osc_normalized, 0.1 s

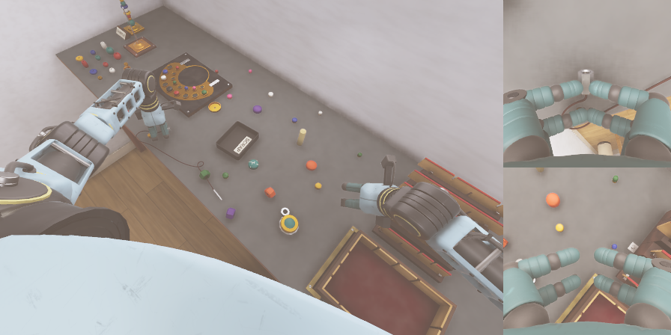R 433 -143 135, 48 15 -87, 30 -96 0, 14, tips 19 -15 109, 19 15 109, -19 15 109, -19 -15 109. L 477 516 13, -4 4 -100, -76 -65 0, 5, tips 19 9 109, 19 -12 109, -19 -5 108, -19 6 108. Base. Head 22 60. Camera 115 26 675, 46 19 -87, 37 -93 0

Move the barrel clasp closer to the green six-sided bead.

[0.000, 0.000, 0.000, 0.000, 0.000, 0.000, 0.75, 0.000, 0.000, 0.000, 0.000, 0.000, 0.000, 0.000, 0.000, 0.000, 0.000, 0.000, 0.000, -0.013, 0.010, 0.126, -0.003, -0.009, -0.007, 1.00, 0.000, 0.000, 0.000, 0.000, 0.000, 0.000, 0.000, 0.000, 0.000, 0.000, 0.000, 0.000, 0.000, 0.000, 0.000, 0.000, 0.000]
